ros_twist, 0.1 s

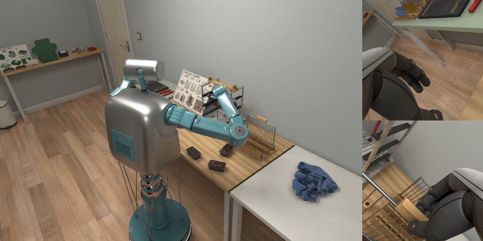R 430 -333 1070, 2 -1 -100, 98 -17 2, 8, tips 16 34 124, 21 58 125, 5 57 126. L 461 578 967, 0 0 -100, -63 -78 0, 40, tips 16 -19 125, 23 -74 125, 6 -74 125. Base. Camera -779 -968 1871, 65 55 -52, 61 -79 -8

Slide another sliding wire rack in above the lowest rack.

right_twist: {linear: {x: 0.000, y: 0.000, z: 0.000}, angular: {x: 0.00, y: 0.00, z: 0.00}}
right_gripper: {position: 0.000}
right_thumb: {thumb_x: 0.000, thumb_y: 0.000, thumb_z: 0.000}
right_index: {index_x: 0.000, index_y: 0.000, index_z: 0.000}
right_middle: {middle_x: 0.000, middle_y: 0.000, middle_z: 0.000}
left_twist: {linear: {x: 0.000, y: 0.000, z: 0.000}, angular: {x: 0.00, y: 0.00, z: 0.00}}
left_gripper: {position: 0.040}
left_thumb: {thumb_x: 0.000, thumb_y: 0.000, thumb_z: 0.000}
left_index: {index_x: 0.000, index_y: 0.000, index_z: 0.000}
left_middle: {middle_x: 0.000, middle_y: 0.000, middle_z: 0.000}
cmd_vel: {linear: {x: 0.000, y: 0.000}, angular: {z: 0.00}}
